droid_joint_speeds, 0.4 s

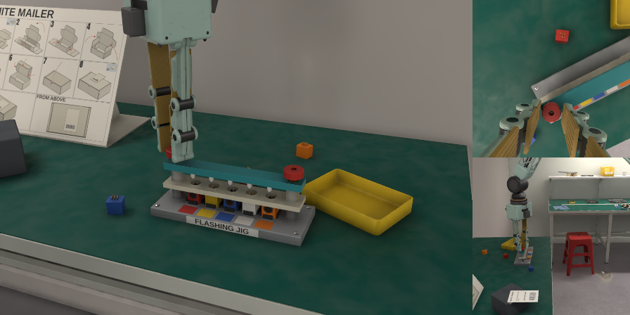R joints 23 43 104 0 33 -168, 737 -303 116, 0 0 -100, -57 -82 0, 36. Torso joints 157. Camera 109 -652 416, 84 33 -42, 36 -93 -1

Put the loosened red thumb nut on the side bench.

[0.01, 0.00, 0.01, 0.01, -0.01, 1.44, 0.80, 0.000]
